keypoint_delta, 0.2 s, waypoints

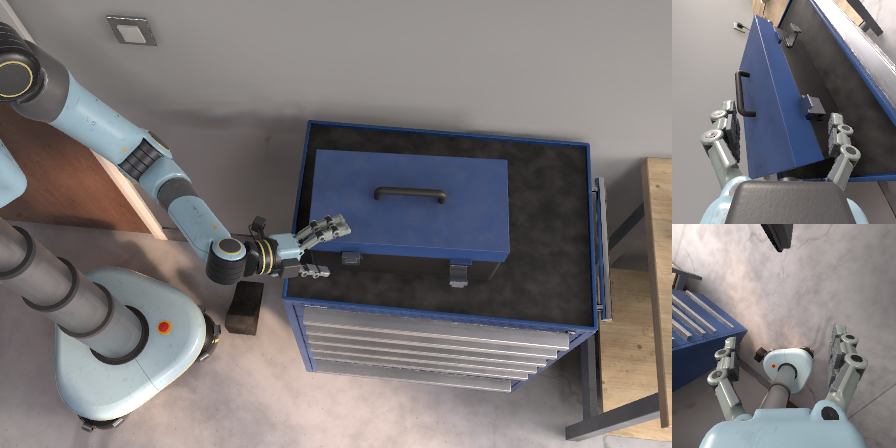R -635 1268 -31, 35 92 -19, -83 22 -51, 104. L -28 1220 468, 85 45 27, -30 84 -44, 104. Camera 2369, -2 92 39, 100 2 0

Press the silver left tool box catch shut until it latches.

R500500500 L468469485500501498501501499
